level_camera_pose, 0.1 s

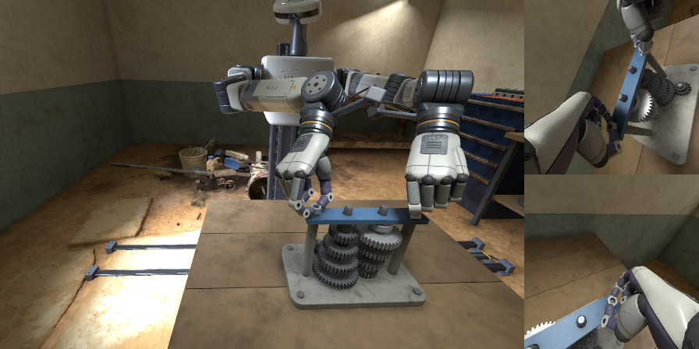R 98 229 329, 25 93 -28, -75 0 -66, 5, tips 18 32 106, 18 60 108, 7 44 63, -10 42 56, -22 42 51. L 277 228 336, 16 98 -11, 57 0 82, 5, tips 18 -32 107, 18 -59 107, 7 -45 63, -10 -42 57, -22 -42 51. Base. Camera 386, 1 43 90, 100 -3 0
R524557332525593472425500434005t500500500i500500500m500500500r500500500l500500500 L569557334516598489557500582005t500500500i500500500m500500500r500500500l500500500 B500500500

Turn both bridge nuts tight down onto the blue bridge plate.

R525557332517592464410500457000t500504498i501493497 L569557334521595476575500566000t500495497i501506497r500499499l501501501
